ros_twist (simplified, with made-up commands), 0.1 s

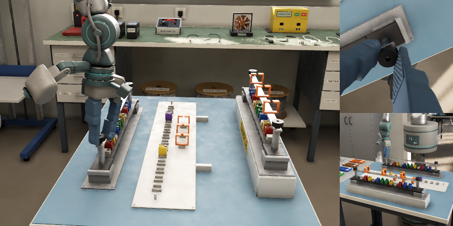R 513 -48 107, -7 -11 -99, -51 -85 13, 23. Base. Camera 874 -800 504, -22 90 -38, 97 24 1

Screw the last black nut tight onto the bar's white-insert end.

twist: {linear: {x: -0.014, y: 0.010, z: -0.001}, angular: {x: 0.00, y: 0.01, z: -1.52}}
gripper: {position: 0.015}
cmd_vel: {linear: {x: 0.000, y: 0.000}, angular: {z: 0.00}}
